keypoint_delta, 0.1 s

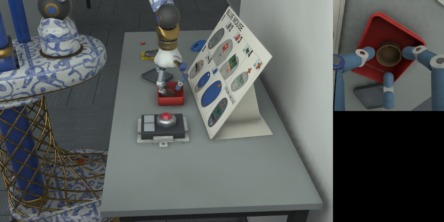R -1 655 1151, 0 100 1, -100 0 -3, 48, tips 0 -32 147, 28 16 146, -28 16 146. Base. Camera 701, -1 55 84, 100 1 0

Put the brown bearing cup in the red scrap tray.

R497466500496501501505501500t500500500i500500500m500500500 B500500500
